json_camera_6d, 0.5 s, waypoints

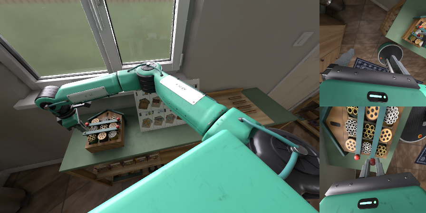R -396 110 546, 0 67 74, 56 62 -56, 17. L -652 90 196, 0 67 74, 88 -35 32, 110. Base. Head -28 48. Camera 651, 0 -67 -74
{"right": {"position": [-0.396, 0.110, 0.546], "rotation": [0.829, -0.414, 0.375, 0.559, 0.615, -0.556], "gripper": 0.017}, "left": {"position": [-0.652, 0.090, 0.196], "rotation": [-0.477, -0.652, 0.589, 0.879, -0.353, 0.322], "gripper": 0.110}, "base": [0.000, 0.000, 0.000], "head": [-0.497, 0.835]}

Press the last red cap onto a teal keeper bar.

{"right": {"position": [-0.408, 0.125, 0.560], "rotation": [0.825, -0.418, 0.380, 0.566, 0.615, -0.550], "gripper": 0.000}, "left": {"position": [-0.651, 0.090, 0.196], "rotation": [-0.477, -0.653, 0.589, 0.879, -0.353, 0.322], "gripper": 0.110}, "base": [0.000, 0.000, 0.000], "head": [-0.496, 0.835]}
